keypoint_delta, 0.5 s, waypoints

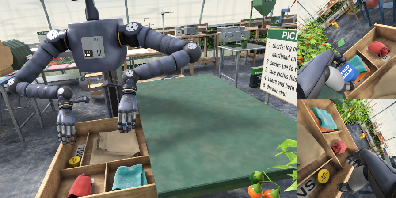R -415 487 776, -19 96 -22, 47 -11 -87, 65, tips 15 7 124, 21 87 126, 4 86 125, -12 88 122, -27 89 109. L -142 418 731, -10 99 -10, 6 11 99, 50, tips 15 -12 125, 21 -78 126, 4 -77 125, -12 -71 122, -27 -74 109. Base. Camera 1317, -3 38 92, 100 9 0

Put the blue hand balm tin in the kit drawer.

R416489508548499437518498519t500521500i500476500m500475500r500475500l500477500 L479504511500498487500502517t500492500i500504500m500505499r500500500l500499500 B500500500
